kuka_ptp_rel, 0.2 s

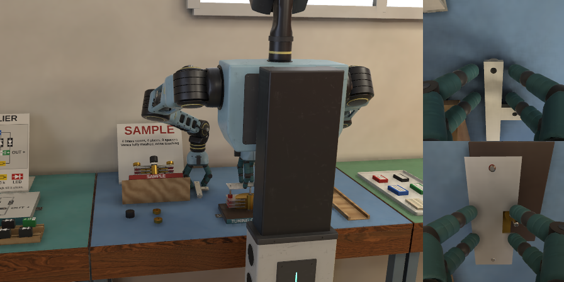R joints 60 20 -91 118 -121 93 97, 289 5 108, 0 0 -100, -100 -1 0, 34, tips 18 -25 131, 19 25 131, -19 25 131, -19 -25 131. L joints 70 21 -101 61 -98 65 -51, 538 138 16, 0 0 -100, -8 -100 0, 31, tips 19 24 131, 19 -24 131, -19 -23 131, -19 23 131. Torso joints 757. Base. Camera -1187 435 666, 95 -19 -26, -19 -98 2

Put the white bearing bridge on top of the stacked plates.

R: PTP_REL {A1 -0.37, A2 -0.04, A3 -0.48, A4 -0.56, A5 -0.59, A6 -0.58, A7 -0.24}
R: GRIP(19.0)
L: GRIP(11.4)
L: SET_thumb({thumb_x 0.0, thumb_y -11.3, thumb_z 0.1})
L: SET_index({index_x 0.0, index_y 10.9, index_z 0.0})
L: SET_middle({middle_x 0.0, middle_y 12.4, middle_z -0.1})
L: SET_ring({ring_x 0.0, ring_y -11.1, ring_z 0.3})
